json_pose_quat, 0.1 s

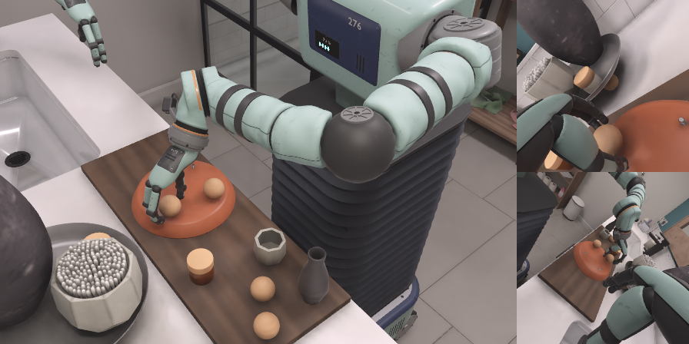R 481 -299 196, 0 0 -100, 7 100 0, 81, tips 13 -10 103, 18 89 104, 3 90 105. L 520 31 61, 0 -1 -100, -94 -33 1, 47, tips 13 -10 105, 18 -69 105, 3 -69 105. Base. Camera 771 604 696, -45 -58 -68, -79 61 0
{"right": {"position": [0.481, -0.299, 0.196], "rotation": [0.001, 0.034, 0.999, -0.001], "gripper": 0.081, "thumb": [0.013, -0.010, 0.103], "index": [0.018, 0.089, 0.104], "middle": [0.003, 0.090, 0.105]}, "left": {"position": [0.520, 0.031, 0.061], "rotation": [0.006, 0.815, -0.579, 0.002], "gripper": 0.047, "thumb": [0.013, -0.010, 0.105], "index": [0.018, -0.069, 0.105], "middle": [0.003, -0.069, 0.105]}, "base": [0.000, 0.000, 0.000]}

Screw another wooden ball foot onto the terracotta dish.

{"left": {"position": [0.520, 0.032, 0.062], "rotation": [0.000, 0.894, -0.449, 0.002], "gripper": 0.041, "thumb": [0.013, -0.015, 0.104], "index": [0.018, -0.065, 0.105], "middle": [0.003, -0.066, 0.105]}}
